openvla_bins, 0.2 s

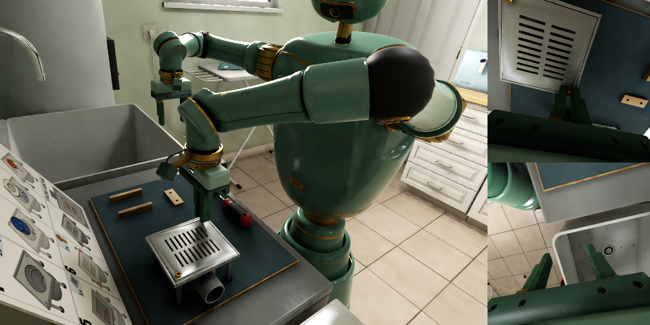R -222 -134 963, -8 87 48, -81 22 -54, 60. L -83 103 627, -8 88 48, -61 -42 67, 10. Base. Camera 499, 8 -87 -48

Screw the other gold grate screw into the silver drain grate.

141 138 113 128 128 128 138 127 130 129 128 128 128 1 128 128 128
